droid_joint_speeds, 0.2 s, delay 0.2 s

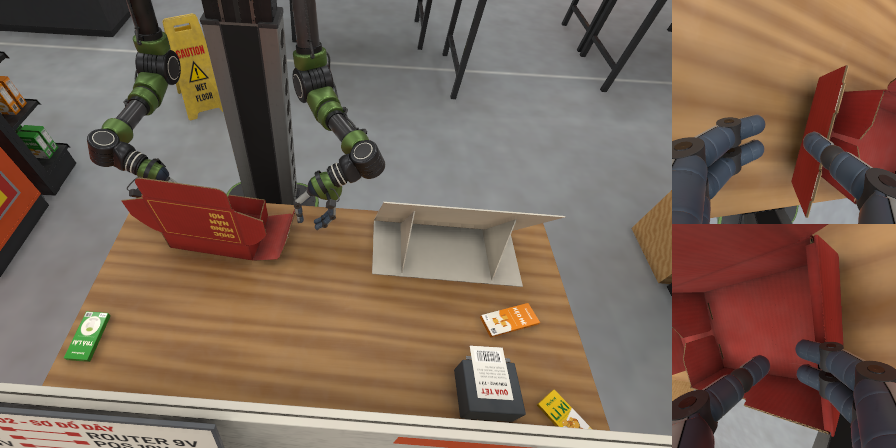R joints 5 -3 94 69 -84 90, 480 -88 100, 14 47 -87, -14 -86 -49, 21, tips 0 -20 146, 12 18 147, -12 18 147. L joints 30 5 89 65 -102 73, 513 285 111, 29 -35 -89, 9 -92 39, 32, tips 0 25 145, 12 -24 147, -12 -24 147. Torso joints 724. Base. Camera 1161 383 955, -61 -2 -80, -7 100 2

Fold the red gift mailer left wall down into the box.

[0.00, 0.00, 0.00, 0.00, 0.00, 0.00, 0.69, 0.000, 0.000, 0.000, 0.000, 0.000, 0.000, 0.000, 0.006, 0.003, 0.00, 0.00, 0.00, 0.00, 0.00, 0.00, 0.75, 0.000, 0.000, 0.000, 0.000, 0.000, 0.000, 0.000, 0.000, 0.000, 0.000, 0.000, 0.000, 0.00]
